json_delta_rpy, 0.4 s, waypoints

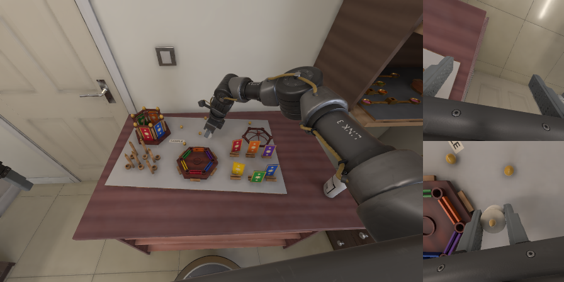R 687 -78 80, 17 28 -95, 86 -50 1, 30. L 391 493 263, 0 0 -100, 0 100 0, 110. Base. Camera 128 -11 658, 65 -10 -75, -15 -99 0

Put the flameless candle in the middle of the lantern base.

{"right": {"position": {"x": -88.9, "y": 51.5, "z": 0.7}, "rotation": {"roll": 0.1, "pitch": 0.3, "yaw": 0.1}, "grip": 0.01}, "left": {"position": {"x": -0.2, "y": 0.0, "z": 0.1}}}
